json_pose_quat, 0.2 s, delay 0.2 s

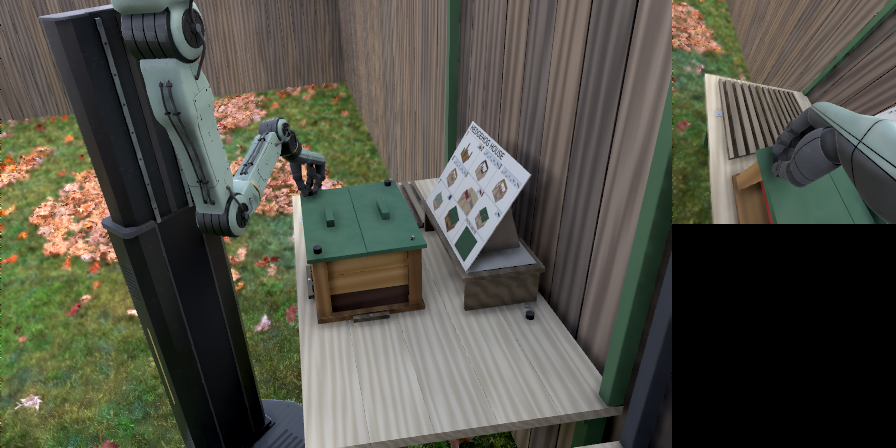R -90 476 217, 0 -1 -100, 0 100 -1, 11, tips 19 40 149, 32 68 150, 8 71 150, -13 52 68. Base. Camera 944 -545 897, -59 64 -49, 77 63 -9
{"arm": {"position": [-0.090, 0.476, 0.217], "rotation": [0.002, 0.002, -1.000, 0.003], "gripper": 0.011, "thumb": [0.019, 0.040, 0.149], "index": [0.032, 0.068, 0.150], "middle": [0.008, 0.071, 0.150], "ring": [-0.013, 0.052, 0.068]}, "base": [0.000, 0.000, 0.000]}

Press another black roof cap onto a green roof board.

{"arm": {"position": [-0.090, 0.477, 0.210], "rotation": [0.001, 0.002, -1.000, 0.001], "gripper": 0.000, "thumb": [0.026, 0.082, 0.129], "index": [0.027, 0.049, 0.141], "middle": [0.007, 0.051, 0.139]}}
